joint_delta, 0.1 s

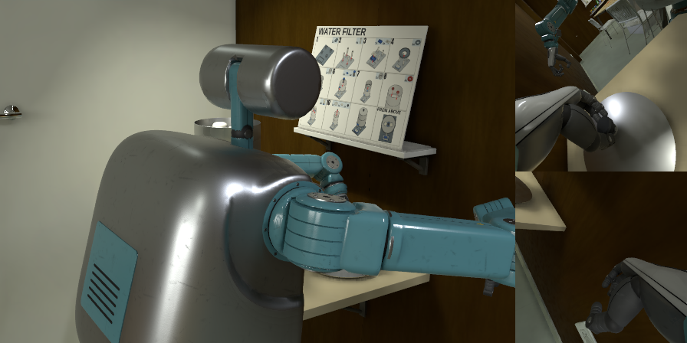R joints 96 30 -90 77 -117 52 -146, 686 -128 72, 0 0 -100, 93 36 0, 20, tips 16 23 106, 17 72 108, 6 43 74. L joints 90 37 -76 45 115 -82 -89, 624 288 54, 0 0 -100, 3 100 0, 32, tips 14 -24 124, 24 -71 125, 6 -70 125. Torso joints 167. Base. Camera -395 -864 618, 53 82 -23, 84 -54 1

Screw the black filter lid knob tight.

R501501500502499501502501t500500500i500500500m500500500 L482574497637485617672509t501506500i500497500m500495500 B500500500
